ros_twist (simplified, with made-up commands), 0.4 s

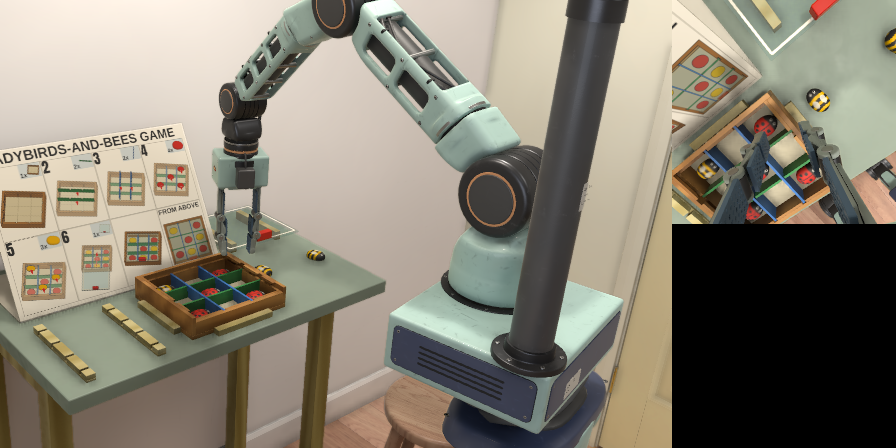R 603 -101 86, 1 0 -100, -56 -83 -1, 42. Camera -354 959 731, 52 -76 -38, -80 -59 8

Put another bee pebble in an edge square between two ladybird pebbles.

twist: {linear: {x: -0.038, y: -0.127, z: -0.026}, angular: {x: -0.01, y: 0.01, z: 1.08}}
gripper: {position: 0.042}
